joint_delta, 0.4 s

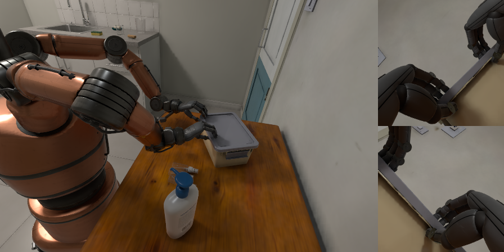R joints 63 60 28 116 -32 -82 -36, 522 -406 106, 78 -29 -55, 52 -19 83, 11, tips 12 25 104, 18 48 105, 3 49 105, -11 50 103. L joints -11 92 22 70 -46 -49 -15, 562 -297 106, 48 -69 -54, -31 44 -84, 15, tips 14 -24 104, 18 -54 106, 3 -50 106, -10 -53 102. Torso joints 118. Camera 130 -797 537, 48 65 -59, 83 -55 6

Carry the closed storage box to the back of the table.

R507472515522511505501489t503527488i499486493m501491496r501494498 L498479506521513500489485t499495499i500505499m500503499r500500501
